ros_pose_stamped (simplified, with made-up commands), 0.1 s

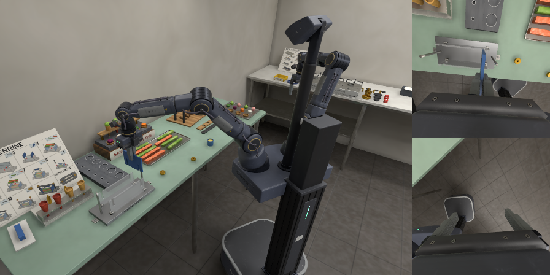R 386 -405 316, 0 0 -100, 0 -100 0, 110. L 201 729 221, 0 0 -100, 51 -86 0, 5. Base. Camera -794 860 888, 77 -39 -50, -44 -90 3
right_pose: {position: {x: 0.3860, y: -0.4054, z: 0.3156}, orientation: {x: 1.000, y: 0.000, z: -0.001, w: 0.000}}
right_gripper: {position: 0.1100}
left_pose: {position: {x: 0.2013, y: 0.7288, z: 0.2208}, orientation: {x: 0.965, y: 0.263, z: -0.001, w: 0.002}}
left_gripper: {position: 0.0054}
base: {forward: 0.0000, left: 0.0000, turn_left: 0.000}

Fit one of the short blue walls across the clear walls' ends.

right_pose: {position: {x: 0.3858, y: -0.4053, z: 0.3157}, orientation: {x: 1.000, y: 0.000, z: 0.000, w: 0.000}}
left_pose: {position: {x: 0.2056, y: 0.7280, z: 0.2039}, orientation: {x: 0.965, y: 0.261, z: -0.001, w: 0.002}}
left_gripper: {position: 0.0000}
